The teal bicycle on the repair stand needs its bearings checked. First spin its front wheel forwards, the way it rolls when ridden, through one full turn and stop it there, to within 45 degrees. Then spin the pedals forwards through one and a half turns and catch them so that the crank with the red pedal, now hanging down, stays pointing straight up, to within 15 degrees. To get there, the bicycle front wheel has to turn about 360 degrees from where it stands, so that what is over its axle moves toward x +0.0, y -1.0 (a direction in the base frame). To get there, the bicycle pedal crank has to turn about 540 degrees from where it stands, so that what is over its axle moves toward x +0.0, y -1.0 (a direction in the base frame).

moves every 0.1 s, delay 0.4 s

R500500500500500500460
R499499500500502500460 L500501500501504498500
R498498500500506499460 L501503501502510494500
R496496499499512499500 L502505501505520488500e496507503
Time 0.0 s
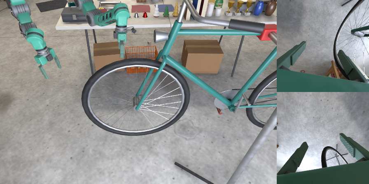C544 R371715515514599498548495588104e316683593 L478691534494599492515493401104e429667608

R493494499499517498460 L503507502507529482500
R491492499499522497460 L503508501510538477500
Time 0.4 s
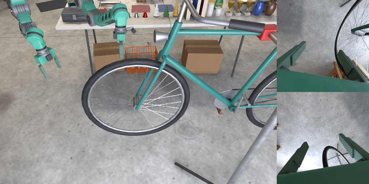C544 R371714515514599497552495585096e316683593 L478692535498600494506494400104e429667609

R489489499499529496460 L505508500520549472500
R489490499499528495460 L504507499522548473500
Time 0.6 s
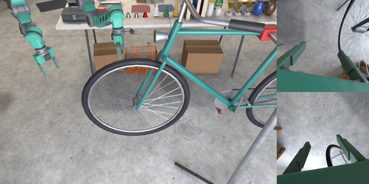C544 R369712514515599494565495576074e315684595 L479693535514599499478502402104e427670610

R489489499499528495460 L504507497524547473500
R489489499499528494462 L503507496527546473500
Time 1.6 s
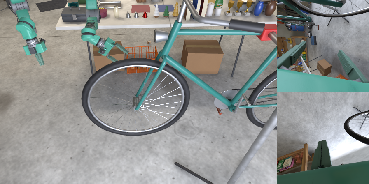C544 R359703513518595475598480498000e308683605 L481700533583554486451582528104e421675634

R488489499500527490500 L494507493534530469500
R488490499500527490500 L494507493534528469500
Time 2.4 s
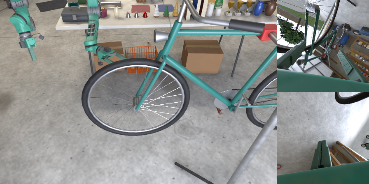C544 R350694513518590461565459435000e304682613 L478705527581516444554516582104e421674654

R488489499499525488500 L492512496528519469500
R488488499500526488500 L491512496528519468500
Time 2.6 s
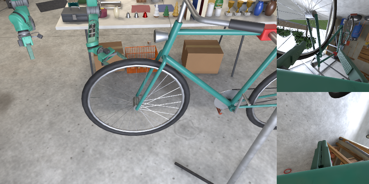C544 R348692512518589458549455425000e303681615 L476707526575512435566486574104e418674657

R488489499500525487500 L491513496527518468500
R488489499499525486500 L491513496527518468500
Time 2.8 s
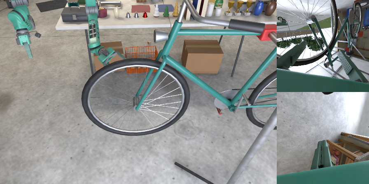C544 R345690512517587454527451417000e302681618 L474710525567511426569452555104e414674660

R488489499499525486500 L492514496526519468500
R488489499499525486500 L492513497526519468500
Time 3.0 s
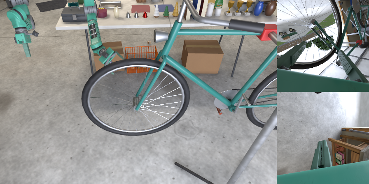C544 R343688512516586451513449415000e302680619 L473712525561511422564435541104e412674661

R488488499499524486500 L492514497525520468500
R488488499499524485500e498499506 L491514497525521468500e484509492
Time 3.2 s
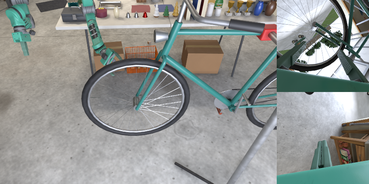C544 R340685512515584448489449415000e301679621 L471715524553514416547413515104e407674661

R488489499498524485500e499504505 L491514497524522468500e487506489
R488489498498524485500e499504504 L491516498524523468500
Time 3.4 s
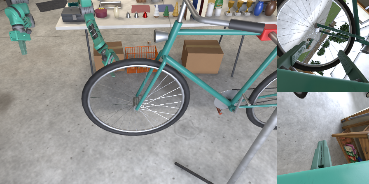C544 R338683512514582445471450418000e301679623 L470717523545519413528404494104e403676660

R488491500498524485500e499504505 L491518500524524468500e495506493
R487487500498524484500 L491516501523526468500
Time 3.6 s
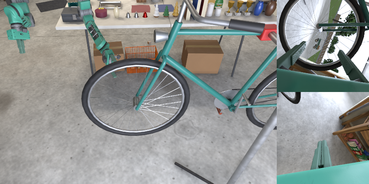C544 R336681512513581443458452423000e300679624 L468719523540523411511403480104e401678660

R487488499498523484500e500503504 L492516500523527468500e497502491
R488490499498522483500e501504502 L492517500522529468500e503508486
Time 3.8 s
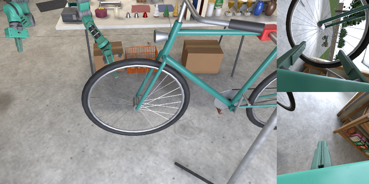C544 R334679511512579440441457432000e300679625 L467722522532529410487407465104e398679658

R488489499498522483500 L492517500522530468500e507509486
R488489499498522484500 L493516501521531470500e509511486
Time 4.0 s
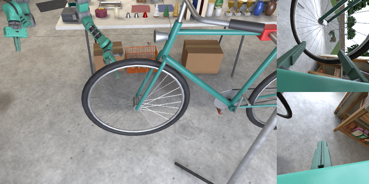C544 R332677511510577437427463443000e300680626 L465725522525537411461419455104e397680656

R489489499497520485500 L494514502519529472500e511508488
R491491500498517487500 L495512502516526477500e511507489
